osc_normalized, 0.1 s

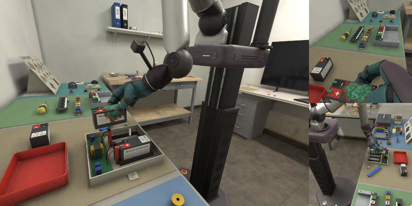R 520 92 136, 65 2 -76, 3 -100 0, 36, tips 14 21 124, 25 72 125, 7 73 125, -10 42 56, -22 42 50. Base. Camera 595 512 298, -44 -84 -31, -89 45 4

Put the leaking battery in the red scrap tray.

[0.139, 0.030, -0.008, -0.004, -0.009, 0.007, 0.54, 0.000, 0.000, 0.000, 0.000, 0.000, 0.000, 0.000, 0.000, 0.000, 0.000, 0.000, 0.000, 0.000, 0.000, 0.000, 0.000, 0.000, 0.000]
